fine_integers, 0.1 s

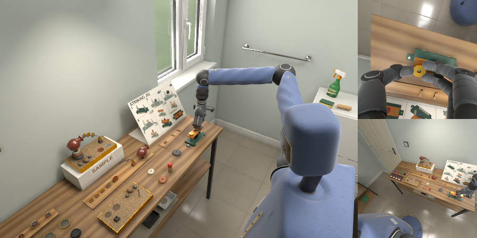R 679 -580 77, 0 0 -100, -17 99 0, 17, tips 0 -19 158, 15 20 159, -15 21 159. Base. Camera 120 515 995, 45 -68 -58, -83 -55 0
67940,-57952,7716,-2614,31269,44,1718,0,-1934,15781,1517,1968,15935,-1517,2100,15945,0,0,0

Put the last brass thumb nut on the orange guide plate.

67875,-57904,7637,3809,31152,42,227,0,-1071,15430,1517,1055,15515,-1517,1151,15601,7,-10,-5
